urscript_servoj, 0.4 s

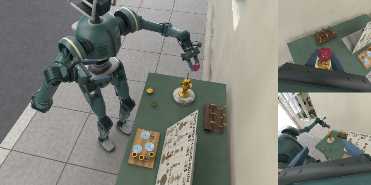R joints 54 62 -1 105 -48 90 -21, 369 -258 566, 17 91 -37, 98 -21 -7, 110. L joints 36 55 -22 112 -127 80 22, 540 320 291, 63 -10 -77, -16 -99 0, 40. Torso joints 484. Base. Camera 1006 -660 1254, -46 47 -76, 73 69 -2
servoj([0.9379, 1.0873, -0.0142, 1.8372, -0.8363, 1.5776, -0.3737]) # right
rq_move(0) # right
servoj([0.6338, 0.9606, -0.3872, 1.9480, -2.2149, 1.3934, 0.3886]) # left
rq_move(161) # left
set_torso([0.484])
set_base([0.000, 0.000, 0.0000])

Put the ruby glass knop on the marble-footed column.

servoj([0.9362, 1.0883, -0.0123, 1.8380, -0.8355, 1.5774, -0.3739]) # right
servoj([0.6177, 0.9714, -0.3827, 1.9889, -2.2139, 1.4068, 0.4176]) # left
rq_move(184) # left
set_base([0.000, 0.000, 0.0002])
